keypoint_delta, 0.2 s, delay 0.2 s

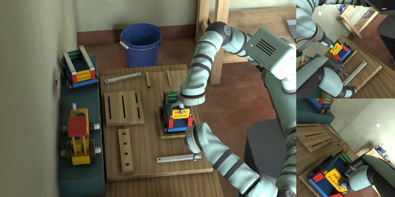R 113 1190 1281, 1 100 5, -13 -5 99, 0, tips 13 33 104, 17 45 105, 3 46 105. L 141 1182 1067, 0 100 0, 14 0 -99, 15, tips 13 -20 104, 13 -59 105, 5 -37 62. Base. Camera 1339, 0 66 75, 100 0 0

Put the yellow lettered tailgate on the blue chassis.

R500521500500500500500500500t502512495i499492497m500496498 L500500500500500505501500496t500500500i499500500m500500500 B500500500
